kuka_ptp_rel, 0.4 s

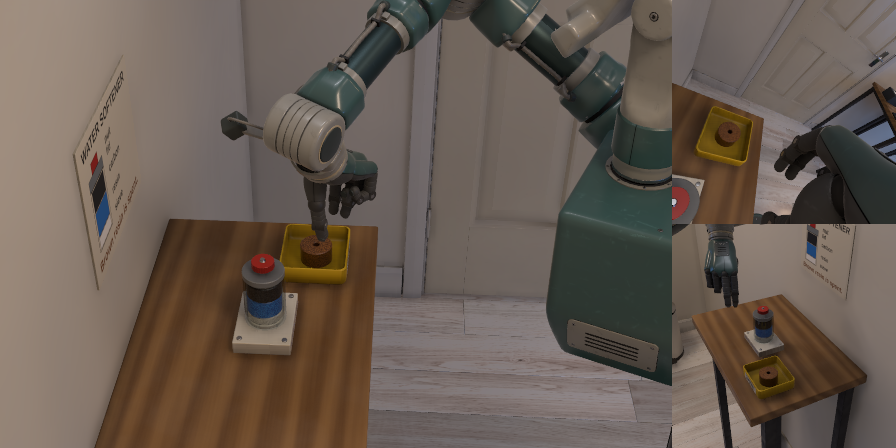R joints 127 0 -109 95 119 -109 168, 439 53 187, 0 0 -100, 7 -100 0, 41, tips 15 19 125, 24 75 126, 7 74 125, -10 40 66, -21 39 59. Torso joints 634. Base. Camera -75 1007 985, 38 -71 -60, -88 -47 0

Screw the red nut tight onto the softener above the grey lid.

PTP_REL {A1 0.72, A2 0.08, A3 -0.17, A4 0.36, A5 0.44, A6 0.11, A7 -0.22}
GRIP(40.1)
SET_torso({t1 -1.8})
